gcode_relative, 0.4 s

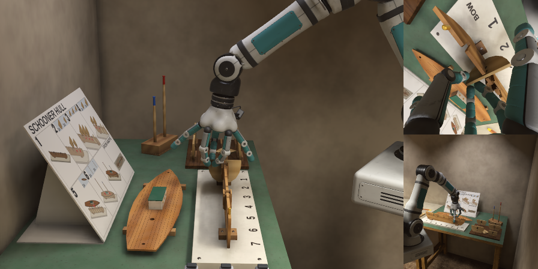R 526 272 99, 12 10 -99, -60 80 1, 18, tips 0 -18 147, 107 -35 134, 8 13 145, -11 14 147, -107 -35 134. Base. Camera -173 1214 517, 59 -76 -28, -79 -62 1

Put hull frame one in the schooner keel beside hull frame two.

G91 G1 X2.2 Y-3.7 Z28.5 A-0.3 B-0.3 C-2.3 S25.2
M100 (thumb) 0.0 -3.0 -0.2
M100 (index) 1.6 -0.5 -1.3
M100 (middle) 1.8 2.1 0.3
M100 (ring) -1.4 2.6 -0.4
M100 (little) -2.4 -0.9 -1.8
